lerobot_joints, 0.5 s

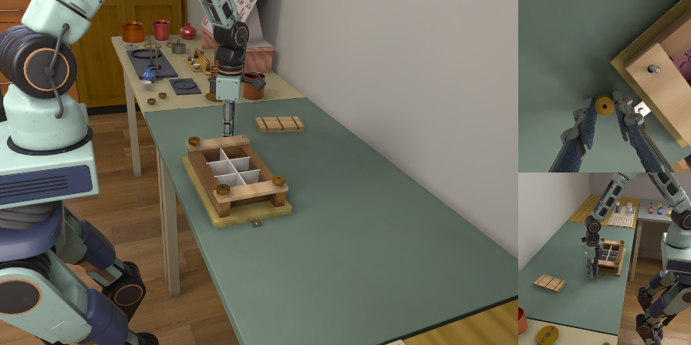R joints -21 37 4 110 -4 33 53, 454 187 39, 0 0 -100, -43 -90 0, 26. Torso joints 372. Base. Camera 98 -816 564, 36 78 -51, 92 -38 6
{"j1.pos": -20.7, "j2.pos": 37.0, "j3.pos": 3.9, "j4.pos": 110.0, "j5.pos": -4.4, "j6.pos": 33.1, "j7.pos": 53.1, "grip.pos": 19, "t1.pos": 371.8, "forward.pos": 0.0, "left.pos": 0.0, "turn_left.pos": 0.0}

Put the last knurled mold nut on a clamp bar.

{"j1.pos": -6.2, "j2.pos": 27.6, "j3.pos": 18.8, "j4.pos": 109.2, "j5.pos": -12.0, "j6.pos": 45.2, "j7.pos": 5.0, "grip.pos": 0, "t1.pos": 371.7, "forward.pos": 0.0, "left.pos": 0.0, "turn_left.pos": 0.0}
